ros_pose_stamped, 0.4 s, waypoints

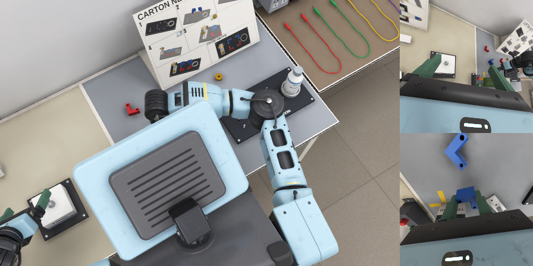R 492 -45 66, -18 -5 -98, 29 -96 -1, 40. L 376 361 288, 73 -25 -64, -1 -93 36, 110. Base. Camera 2 38 1331, 35 -14 -93, -36 -93 0
right_pose: {position: {x: 0.4921, y: -0.0453, z: 0.0662}, orientation: {x: 0.984, y: 0.149, z: -0.093, w: 0.011}}
right_gripper: {position: 0.0402}
left_pose: {position: {x: 0.3764, y: 0.3608, z: 0.2879}, orientation: {x: 0.903, y: 0.068, z: 0.389, w: 0.168}}
left_gripper: {position: 0.1100}
base: {forward: 0.0000, left: 0.0000, turn_left: 0.000}

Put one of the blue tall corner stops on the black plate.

right_pose: {position: {x: 0.5220, y: -0.1871, z: 0.0842}, orientation: {x: 0.988, y: 0.124, z: -0.092, w: 0.009}}
right_gripper: {position: 0.0008}
left_pose: {position: {x: 0.3766, y: 0.3602, z: 0.2880}, orientation: {x: 0.903, y: 0.068, z: 0.389, w: 0.168}}
base: {forward: 0.0000, left: -0.0001, turn_left: 0.000}
